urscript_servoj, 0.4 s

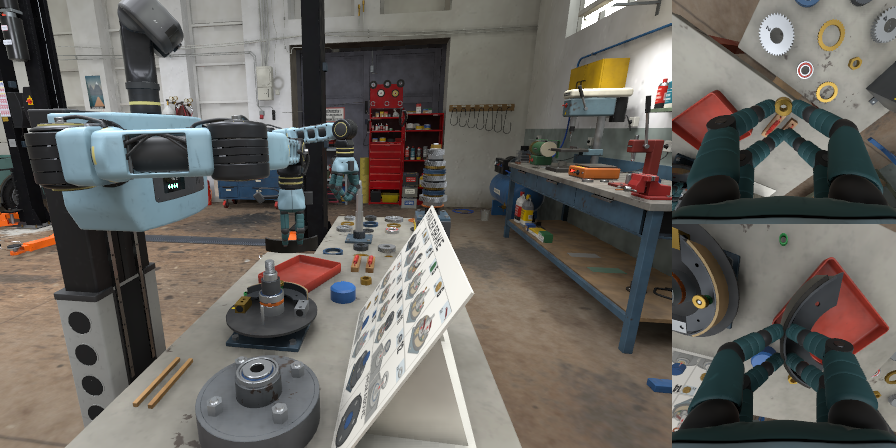R joints 92 -2 -93 94 92 -87 -12, 341 106 988, -1 -1 -100, -32 95 -1, 0, tips 19 -7 130, 19 8 130, -19 8 130, -19 -7 130. L joints 89 83 -82 99 91 -97 -128, 433 449 1040, 0 0 -100, 81 58 0, 13, tips 19 14 131, 19 -15 131, -19 -5 130, -19 5 130. Torso joints 732. Base. Camera 584 -749 1258, -15 96 -25, 99 15 -1
servoj([1.6017, -0.0319, -1.6289, 1.6442, 1.6059, -1.5176, -0.2178]) # right
rq_move(255) # right
set_thumb([0.019, -0.007, 0.130]) # right
set_index([0.019, 0.008, 0.130]) # right
set_middle([-0.019, 0.008, 0.130]) # right
set_ring([-0.019, -0.007, 0.130]) # right
servoj([1.5538, 1.4442, -1.4265, 1.7254, 1.5889, -1.6940, -2.2376]) # left
rq_move(225) # left
set_thumb([0.019, 0.014, 0.131]) # left
set_index([0.019, -0.015, 0.131]) # left
set_middle([-0.019, -0.005, 0.130]) # left
set_ring([-0.019, 0.005, 0.130]) # left
set_torso([0.732])
set_base([0.000, 0.000, 0.0000])

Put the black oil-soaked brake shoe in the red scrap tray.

servoj([1.4766, -0.2022, -1.7376, 1.4271, 1.4963, -1.4087, -0.3009]) # right
set_thumb([0.019, 0.015, 0.116]) # right
set_index([0.019, -0.026, 0.106]) # right
set_middle([-0.019, -0.025, 0.106]) # right
set_ring([-0.019, 0.026, 0.106]) # right
servoj([1.5550, 1.4443, -1.4275, 1.7278, 1.5896, -1.6935, -2.2351]) # left
rq_move(255) # left
set_thumb([0.019, 0.002, 0.126]) # left
set_index([0.019, 0.004, 0.123]) # left
set_middle([-0.019, 0.011, 0.120]) # left
set_ring([-0.019, -0.012, 0.121]) # left
set_base([0.000, 0.000, 0.0001])
